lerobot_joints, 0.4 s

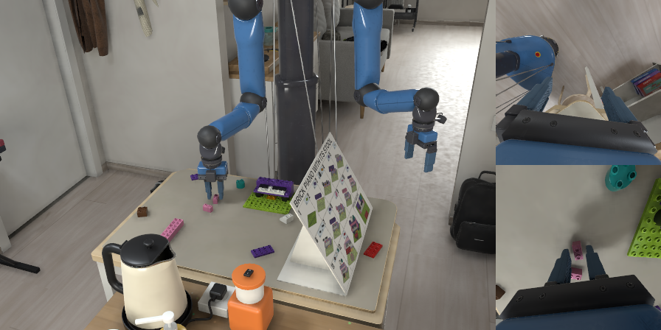R joints 35 -9 105 0 -96 -21, 325 -388 39, 0 0 -100, 24 97 0, 30. L joints 15 -2 114 0 -112 -93, 406 301 125, 1 0 -100, 98 20 1, 94. Torso joints 764. Base. Camera 1739 -419 938, -87 9 -49, 14 99 -6
{"right_j1.pos": 35.1, "right_j2.pos": -9.0, "right_j3.pos": 105.5, "right_j4.pos": 0.1, "right_j5.pos": -96.3, "right_j6.pos": -21.2, "right_grip.pos": 32, "left_j1.pos": 14.5, "left_j2.pos": -1.5, "left_j3.pos": 113.5, "left_j4.pos": -0.2, "left_j5.pos": -111.6, "left_j6.pos": -92.8, "left_grip.pos": 100, "t1.pos": 763.6, "forward.pos": 0.0, "left.pos": 0.0, "turn_left.pos": 0.0}

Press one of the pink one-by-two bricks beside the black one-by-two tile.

{"right_j1.pos": 35.1, "right_j2.pos": -9.0, "right_j3.pos": 104.6, "right_j4.pos": 0.1, "right_j5.pos": -95.5, "right_j6.pos": -21.2, "right_grip.pos": 0, "left_j1.pos": 14.5, "left_j2.pos": -1.5, "left_j3.pos": 113.5, "left_j4.pos": -0.2, "left_j5.pos": -111.6, "left_j6.pos": -92.8, "left_grip.pos": 100, "t1.pos": 763.7, "forward.pos": 0.0, "left.pos": 0.0, "turn_left.pos": 0.0}
